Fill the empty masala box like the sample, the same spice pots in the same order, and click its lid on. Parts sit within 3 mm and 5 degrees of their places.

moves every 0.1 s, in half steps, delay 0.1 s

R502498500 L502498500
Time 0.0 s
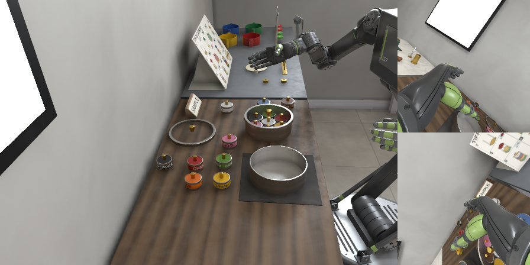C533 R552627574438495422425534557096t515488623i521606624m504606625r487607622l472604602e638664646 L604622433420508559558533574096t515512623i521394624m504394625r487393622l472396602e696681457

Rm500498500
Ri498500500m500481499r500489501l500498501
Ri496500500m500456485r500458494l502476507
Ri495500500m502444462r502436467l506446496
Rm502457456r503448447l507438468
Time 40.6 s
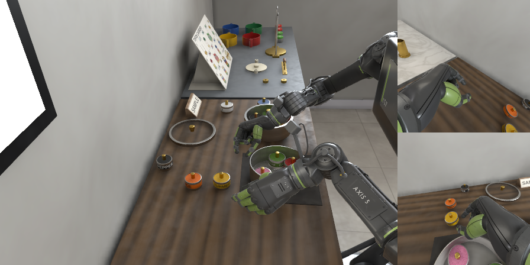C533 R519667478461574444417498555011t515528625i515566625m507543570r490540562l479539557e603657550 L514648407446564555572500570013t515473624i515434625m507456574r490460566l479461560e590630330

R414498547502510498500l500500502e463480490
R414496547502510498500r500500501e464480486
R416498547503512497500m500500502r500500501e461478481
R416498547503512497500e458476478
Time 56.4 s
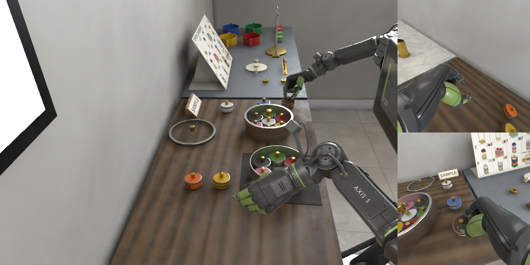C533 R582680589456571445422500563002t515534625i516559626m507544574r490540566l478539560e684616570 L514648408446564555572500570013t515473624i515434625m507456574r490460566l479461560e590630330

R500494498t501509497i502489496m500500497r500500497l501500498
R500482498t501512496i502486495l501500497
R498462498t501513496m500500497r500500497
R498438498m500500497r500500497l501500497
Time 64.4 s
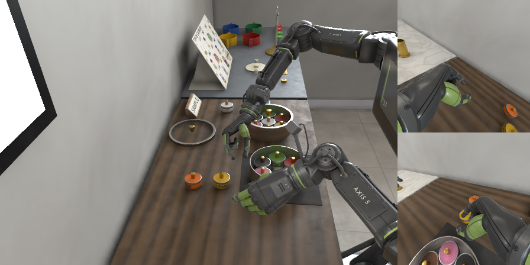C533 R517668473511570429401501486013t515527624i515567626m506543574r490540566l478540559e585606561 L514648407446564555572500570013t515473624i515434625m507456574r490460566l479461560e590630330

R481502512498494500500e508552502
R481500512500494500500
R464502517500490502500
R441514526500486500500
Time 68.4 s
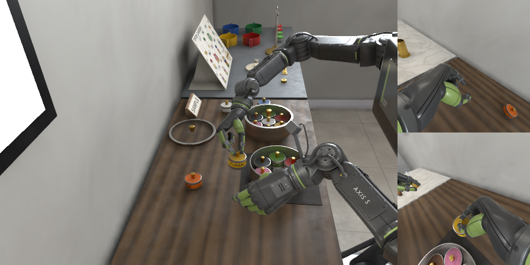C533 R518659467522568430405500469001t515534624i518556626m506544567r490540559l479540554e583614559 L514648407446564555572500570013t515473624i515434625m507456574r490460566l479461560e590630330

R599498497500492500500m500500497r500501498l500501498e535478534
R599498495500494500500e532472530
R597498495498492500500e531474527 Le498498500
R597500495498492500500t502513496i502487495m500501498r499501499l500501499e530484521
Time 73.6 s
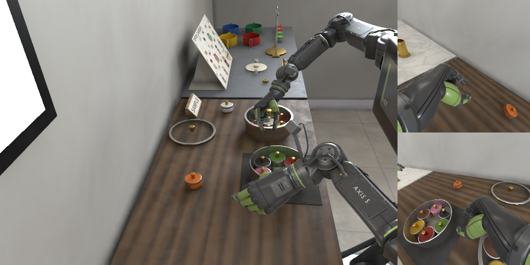C533 R547667512506572431400502494013t515527624i515567626m506543573r490540566l478539559e629607583 L514648408446564555572500570013t515473624i515434625m507456574r490460566l479461560e590629330

R476500601504520499500
R476498599504522501500
R478498600504522501500
R478498600504520499500
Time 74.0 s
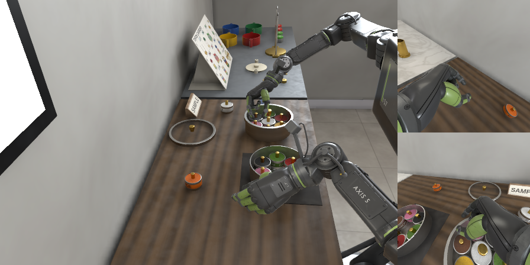C533 R541667535495573432400502510013t515527624i515567626m506543574r490540566l478539559e636607584 L514648408446564555572500570013t515473624i515434625m507456574r490460566l479461560e590629330

R476498599504520499500
R476498599504522499500
R478498600504522501500
R478498600506520501500
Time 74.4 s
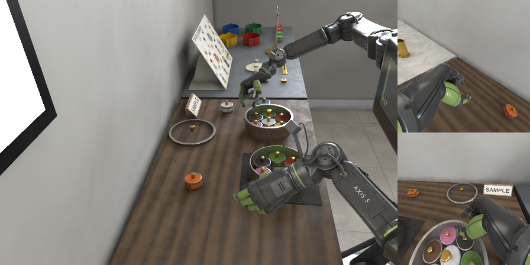C533 R534667558485575436403502526013t515527624i515567626m506543574r490540566l478539559e637607584 L514648408446564555572500570013t515473624i515434625m507456574r490460566l479461560e590629330

R476498599506520499500
R477498595504522499500e478498499
R478498591504524499500e478496499
R479498587506524501500e474502498
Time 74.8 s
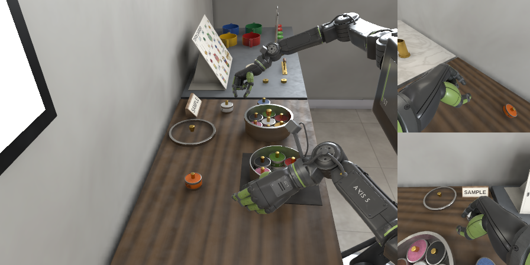C533 R529668580475577441409502541013t515527624i515567626m506543574r490540566l478539559e634608584 L514648408446564555572500570013t515473624i515434625m507456574r490460566l479461560e590629330

R481508584504520501500e470508495
R483514576502514500500
R488514555502510498500
R493508533
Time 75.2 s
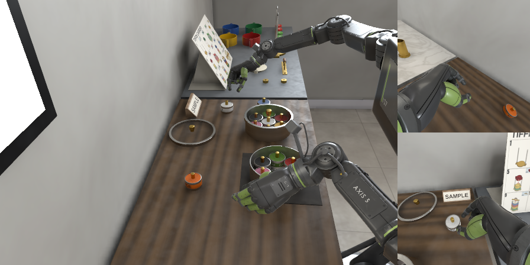C533 R524670598468578447415501552013t515527624i515567626m506543574r490540566l478539559e627609583 L514648408446564555572500570013t515473624i515434625m507456574r490460566l479461560e590630330

R497502514502504500500
hold
hold
hold
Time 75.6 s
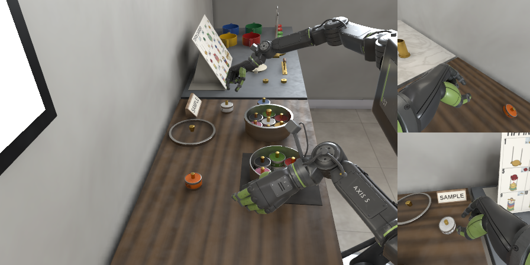C533 R523671601467579448416500555013t515527624i515567626m506543574r490540566l478539559e624611582 L514648408446564555572500570013t515473624i515434625m507456574r490460566l479461560e590629330

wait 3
R501496496
hold
R501496496
hold
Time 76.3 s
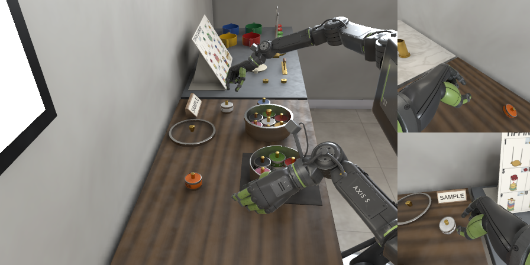C533 R523671601467579448416500555013t515527624i515567626m506543574r490540566l478539559e624610582 L514648408446564555572500570013t515473624i515434625m507456574r490460566l479461560e590630330

hold
R496502489
R491508477
R481518465
R476524458
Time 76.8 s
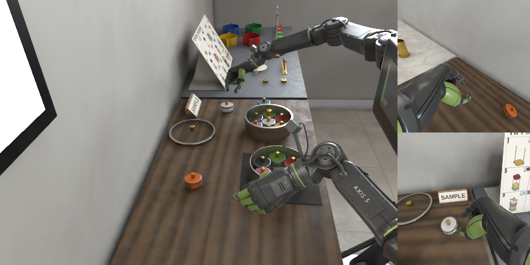C533 R521672599467579448416500555013t515527624i515567626m506543574r490540566l478539559e624611582 L514648408446564555572500570013t515473624i515434625m507456574r490460566l479461560e590630330

R480522463
R484516470
R490512479
R493510484
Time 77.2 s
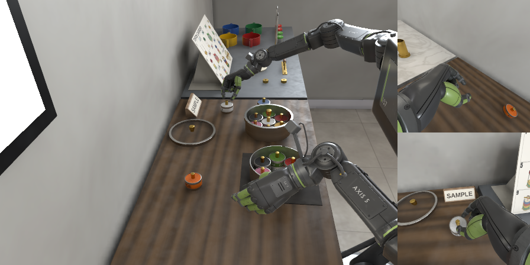C533 R516677591467579448416501555013t515527624i515567626m506543574r490540566l478539559e620612581 L514648408446564555572500570013t515473624i515434625m507456574r490460566l479461560e590630330

R496506489
hold
R502496498
hold
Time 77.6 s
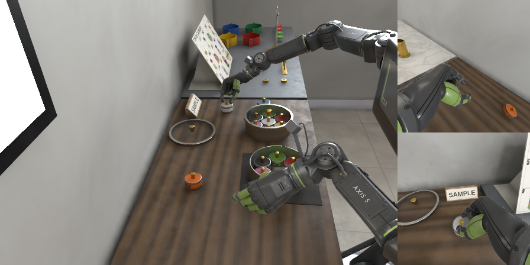C533 R515679589467579448416501555013t515527624i515567626m506543574r490540566l478539559e619613581 L514648408446564555572500570013t515473624i515434625m507456574r490460566l479461560e590629330

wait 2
R502500498t500505500i500494500
R502502498
Rt500505500i500493500
Rt500505500i501493500
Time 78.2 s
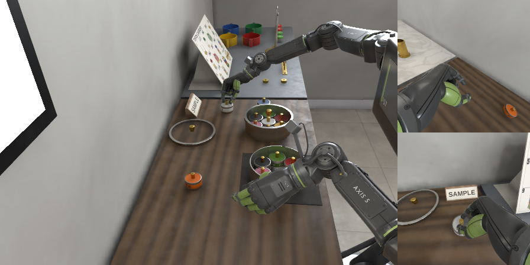C533 R515680589467579448416501555007t515531624i515562626m506543574r490540566l478539559e619614581 L514648408446564555572500570013t515473624i515434625m507456574r490460566l479461560e590629330

Rt500504500i501493500
Rt500504500i501493500
Rt500503499i501495498r500500499
Rt501509497i502491496m500500498r500500498l501500499
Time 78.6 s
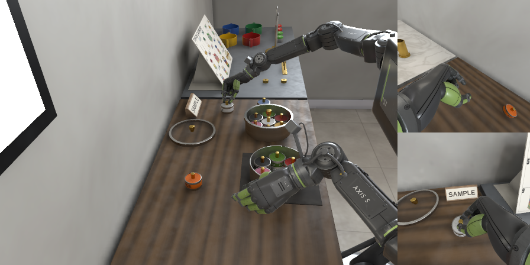C533 R515680589467579448416501555002t515533625i516557627m506543574r490540566l478539559e619614581 L514648408446564555572500570013t515473624i515434625m507456574r490460566l479461560e590629330

R500486498t501514495i502487494m500500497r500500497l501500497
R500470498m500500497r500500497
R503444497t502514496i502486495m500500497r500500497
R504426493m500500497r500500497l500500498
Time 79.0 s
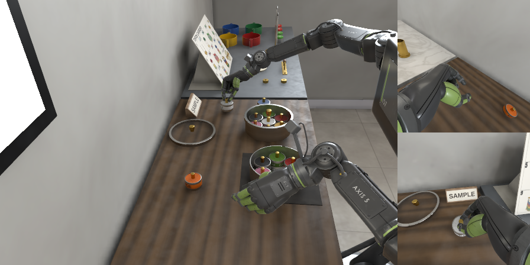C533 R515676589467579448416501555001t515534624i516557626m506544571r490540563l479539556e620612581 L514648408446564555572500570013t515473624i515434625m507456574r490460566l479461560e590629330

R508422475m500500497r500500497l500501498
R514428456500498500500
R519448434500490500500m500500497r500500497l500501498
R523470415500484500500
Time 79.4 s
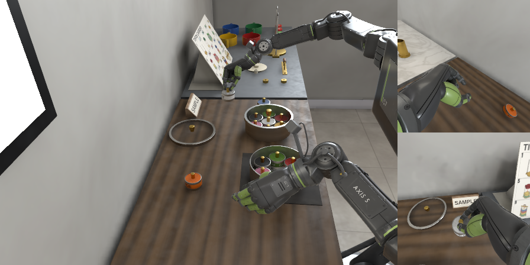C533 R517660583467579448416500553001t515534624i516557626m507544568r490540560l479540554e626605583 L514648408446564555572500570013t515473624i515434625m507456574r490460566l479461560e590629330

R527486406500482500500
R528492402500484502500m500500497r500501498l500501498
R528496400498486502500
R529496398498484500500
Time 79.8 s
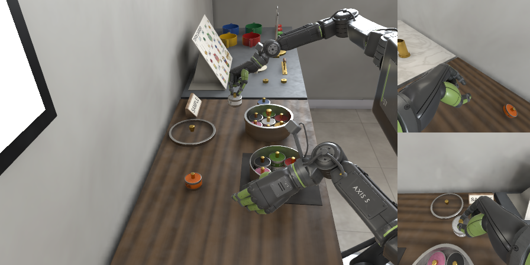C533 R523658562474579445410500543001t515534624i516557626m507544565r490540558l478541552e632604584 L514648408446564555572500570013t515473624i515434625m507456574r490460566l479461560e590630330

R531498398500484500500m500501498r499501499
R529496398500486500500e498494500
R528496400500486500500e490494498
R528496400500484500500r500502499e484496497
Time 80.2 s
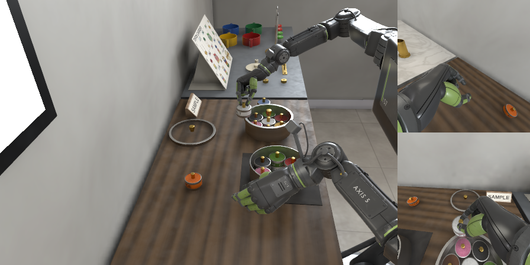C533 R530658540480579442405500532002t515534624i516557626m507545563r490541556l478542551e633603584 L514648408446564555572500570013t515473624i515434625m507456574r490460566l479461560e590629330

R528500400498484500500e478498497
R528496400498486500500e474498498
R528496400500486500500e462500494
R530498400500486500500e459500493
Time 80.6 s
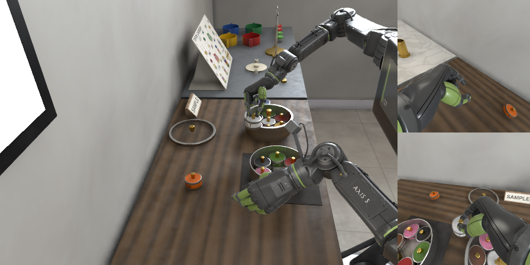C533 R536658518487579440402500521002t515534624i516557626m507545563r490543556l478542551e629603584 L514648408446564555572500570013t515473624i515434625m507456574r490460566l479461560e590630330

R528496400498486500500
R528496400498484500500
R528498400500484500500
R527500404500484500500
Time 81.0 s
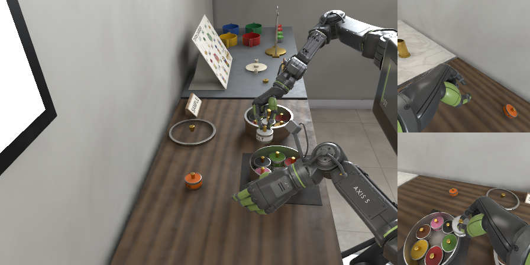C533 R543658495494579439400500510002t515534624i516557626m507545563r490543556l478542551e619603581 L514648408446564555572500570013t515473624i515434625m507456574r490460566l479461560e590630330

R528506410498486502500e436512474
R526510420498490502500e439518470
R519510443500494500500
R511508468500496500500
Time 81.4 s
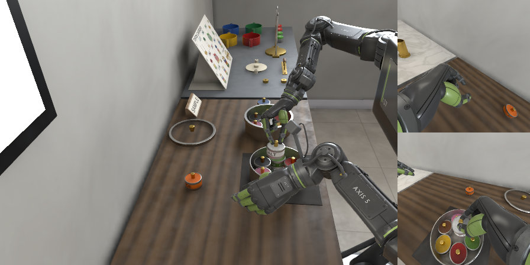C533 R548660476500579438400500501002t515534624i516557626m507545563r490543556l478542551e605607576 L514648407446564555572500570013t515473624i515434625m507456574r490460566l479461560e590629330

R507504487
hold
hold
hold
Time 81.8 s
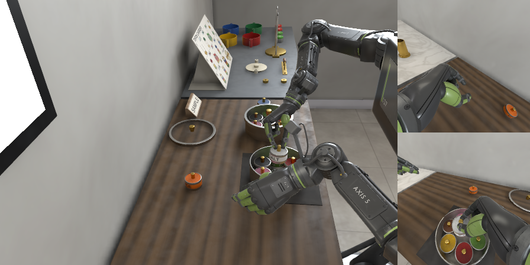C533 R549661474500579438400500500002t515534624i516557626m507545563r490543556l478542551e601609574 L514648407446564555572500570013t515473624i515434625m507456574r490460566l479461560e590629330

hold
hold
hold
R502498502
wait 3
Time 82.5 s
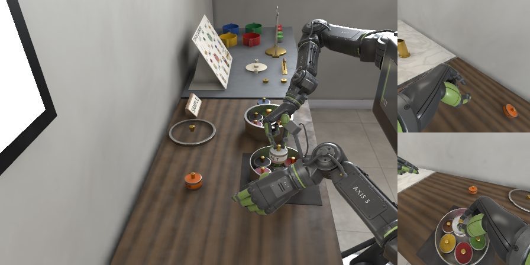C533 R549661474500579438400500500002t515534624i516557626m507545563r490543556l478542551e601609574 L514648407446564555572500570013t515473624i515434625m507456574r490460566l479461560e590629330

R502508500502500498500
R502518500503500497500
R504532501
R504542501
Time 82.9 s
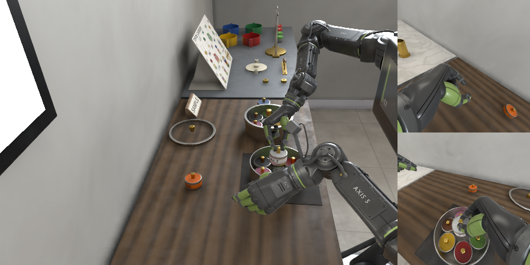C533 R549664474501579439400502500002t515534624i516557626m507545563r490543556l478542551e600610573 L514648407446564555572500570013t515473624i515434625m507456574r490460566l479461560e590629330

R504540501
R502532500
R502530500
R502530500
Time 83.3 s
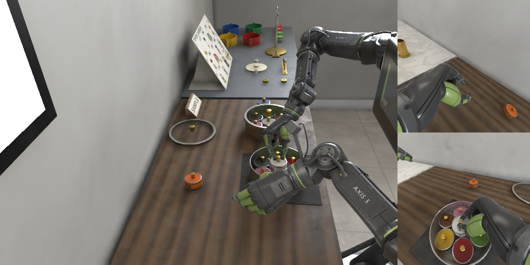C533 R549673474502579439400502500002t515534624i516557626m507545563r490543556l478542551e600616573 L514648407446564555572500570013t515473624i515434625m507456574r490460566l479461560e590629330

R502526500e497510497
R504520501e497506497
R502510500e498506498
R502502500
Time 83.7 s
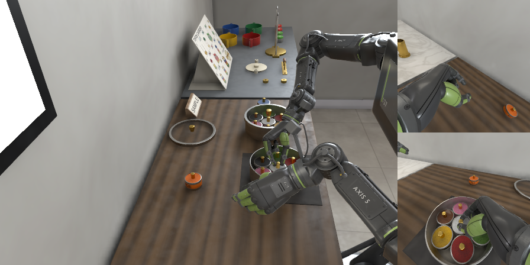C533 R549679474502579439400502500002t515534624i516557626m507545563r490543556l478542551e600619572 L514648407446564555572500570013t515473624i515434625m507456574r490460566l479461560e590630330

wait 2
Rt501507498i501493498
R502498500t499500500i499500500
Rt500498500i500502500
R502496500t500496500i500504500
R502486500t500495499i499506499m500500502r500499502l500499501
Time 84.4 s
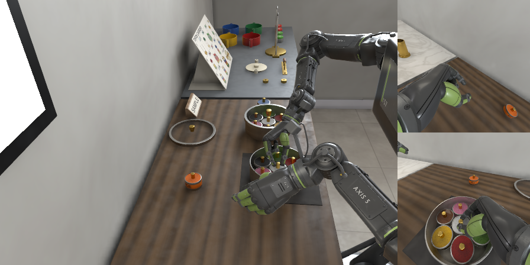C533 R549679474502579439400502500004t515532625i516558626m507545563r490543556l478542551e600619572 L514648407446564555572500570013t515473624i515434625m507456574r490460566l479461560e590629330

R500470502t500496500m500497504r500497503l500499504
R494452511t500499500m500500506r500498506l500499503
R484442525t500501500i500501500m500498506r500499504l501499505
R469456546500510502500t500502500m499500507l501499504
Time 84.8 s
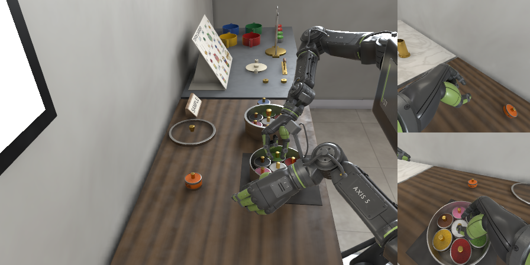C533 R548671476502579439400502500010t515528624i515564625m507543567r490540560l478540554e601615573 L514648407446564555572500570013t515473624i515434625m507456574r490460566l479461560e590629330

R457480566498520502500t500494500i500506500r500500502l500500503
R450494579498522502500i500507500m500501504r500500502l500500502
R445498584498522502500r500500502e528486514
R444500586498522502500r500500502e522484511
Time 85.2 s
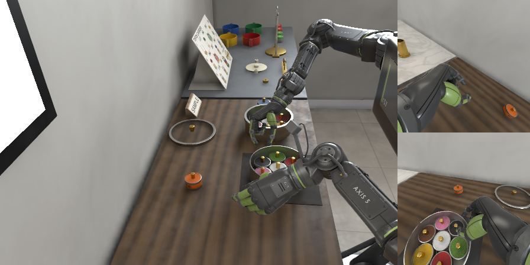C533 R537667491492579439401501513017t515524624i515569625m506543574r490540563l478540558e607610577 L514648407446564555572500570013t515473624i515434625m507456574r490460566l479461560e590629330

R444500586500522502500r500500502l501500501
R443498584500522502500r500500502
R443498584498522502500l500499501
R444498586498522502500r500500501
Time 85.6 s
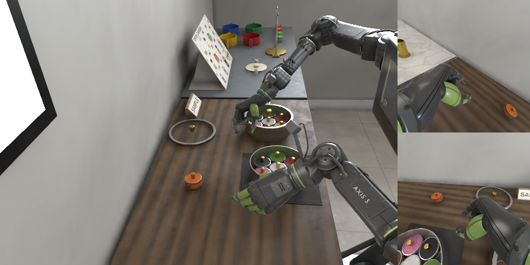C533 R524667509481577439405500530019t515523624i515571625m507544574r490540565l479540559e611608579 L514648408446564555572500570013t515473624i515434625m507456574r490460566l479461560e590630330

R445498584500522502500
R443498584500522502500
R443498584500522502500e483490494
R445498584500522502500l501500500
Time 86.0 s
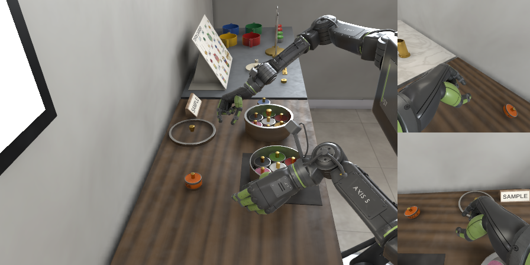C533 R510667528471576442411500545019t515523624i515571625m507544574r490540566l478539560e611607579 L514648408446564555572500570013t515473624i515434625m507456574r490460566l479461560e590630330

R445500582498522502500
R448504579498524502500
R451510573500526502500
R455524566500522502500
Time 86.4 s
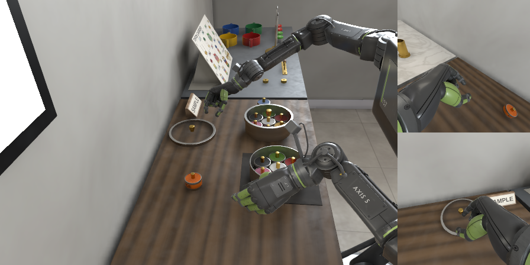C533 R497668547460575447420500560019t515523624i515571625m507544574r490540566l479539560e606606577 L514648408446564555572500570013t515473624i515434625m507456574r490460566l479461560e590630330

R461534557500516500500
R473530541500510500500
R487520524500508502500
R495508511
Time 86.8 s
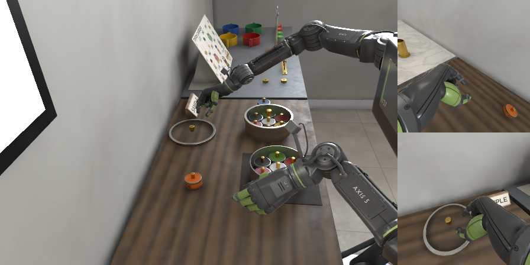C533 R489675558455574451427501568019t515523624i515571625m507544574r490540566l479539560e599610573 L514648408446564555572500570013t515473624i515434625m507456574r490460566l479461560e590630330

hold
R502496498
hold
R500500498
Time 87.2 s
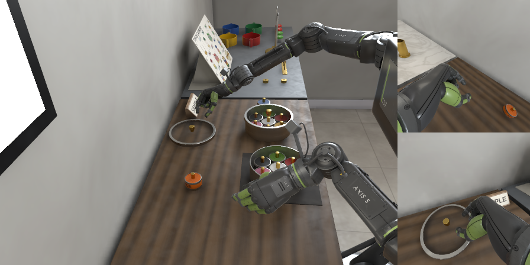C533 R488676559454574451428500569019t515523624i515571625m507544574r490540566l479539560e599611572 L514648408446564555572500570013t515473624i515434625m507456574r490460566l479461560e590630330

R494502490
R484508480
R472516469e463510473
R465522464
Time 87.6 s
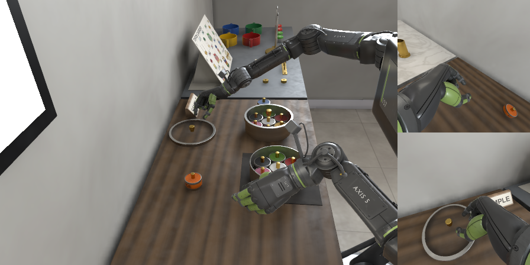C533 R486677556454574451428500569019t515523624i515571625m507544574r490540566l479539560e597613571 L514648408446564555572500570013t515473624i515434625m507456574r490460566l479461560e590630330

R468518466
R479516475
R485514482
R491510486
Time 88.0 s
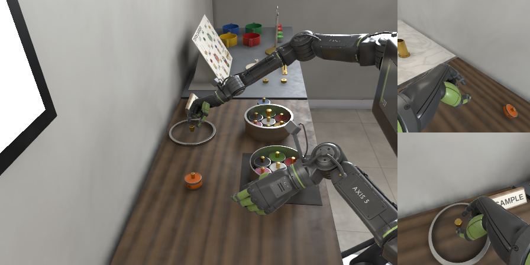C533 R479682549454574451428500569019t515523624i515571625m507544574r490540566l479539560e589616565 L514648407446564555572500570013t515473624i515434625m507456574r490460566l479461560e590630330

R497504493
R500500498
hold
hold
hold
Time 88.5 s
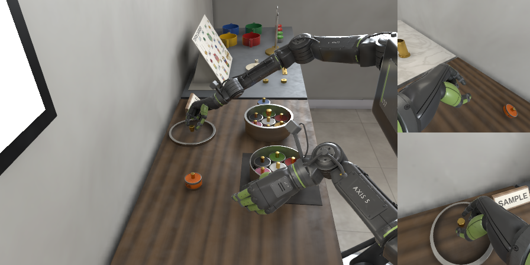C533 R478683548454574451428500569019t515523624i515571625m507544574r490540566l479539560e587618563 L514648408446564555572500570013t515473624i515434625m507456574r490460566l479461560e590630330

hold
hold
R504496499
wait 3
R503502497t500505500i500495500
R503504497
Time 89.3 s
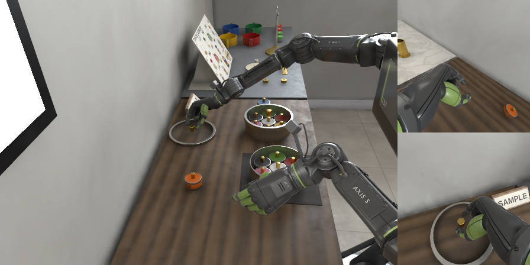C533 R478683548454574451428500569019t515523624i515571625m507544574r490540566l479539560e588618563 L514648408446564555572500570013t515473624i515434625m507456574r490460566l479461560e590630330

Rt500505500
Rt500504500i500495500
Rt500504500i500495500
Rt500504500i500495500
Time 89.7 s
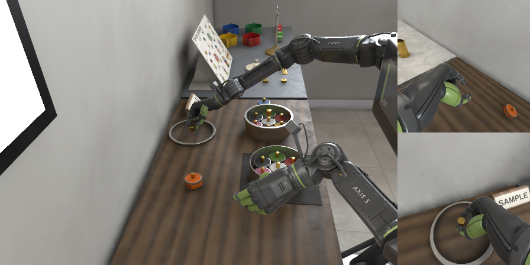C533 R478684548454574451428500569010t515529624i515565626m507544574r490540566l479539560e588618563 L514648408446564555572500570013t515473624i515434625m507456574r490460566l479461560e590630330

Rt500504500i499500500
Rt500503499i500495499
Rt501511497i502487496m500500498r500500498l500501498
Rt502518494i504479493m500500497r500500497l500500497
Rt502520493i504478492m500500497l501500497
R502496498t502521493i504478492m500500497r500500497l501500497
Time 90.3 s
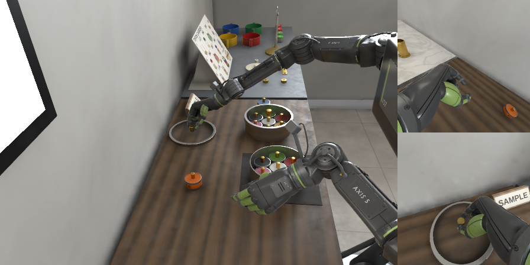C533 R478684548454574451428500569006t515532624i516562625m507544572r490540564l479539558e588618563 L514648408446564555572500570013t515473624i515434625m507456574r490460566l479461560e590630330

R502484498m500500497r500500497
R502468498m500500497l500500498
R502444498t502521492m500500497r500500497l500500498
R505426497
